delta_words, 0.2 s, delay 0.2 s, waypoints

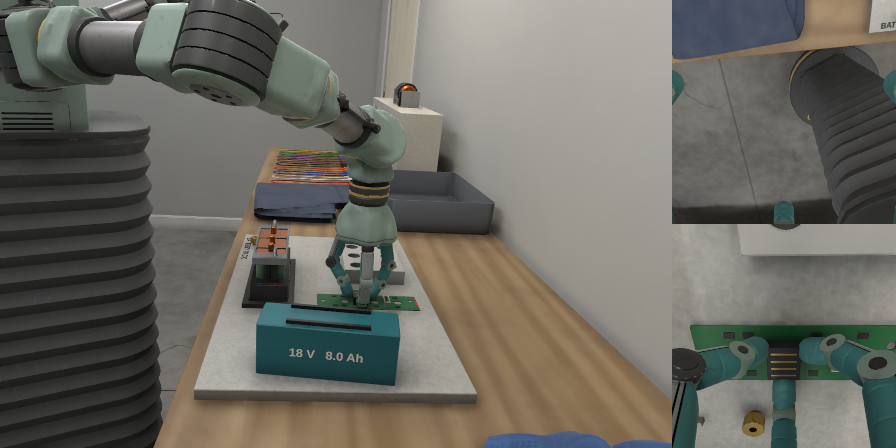R 60 346 739, 0 100 0, 89 0 -46, 24, tips 0 -21 146, 17 10 146, -17 10 145. L -212 48 1219, 0 100 0, 47 0 -88, 142, tips 0 82 147, 71 -41 147, -71 -41 147. Base. Camera 379, 2 30 95, 100 -6 0

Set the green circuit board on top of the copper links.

R left 8 up 53 away 4 cw 11 close 14t500506498i491494496m508496496 L right 0 tipaway 0 B500500500
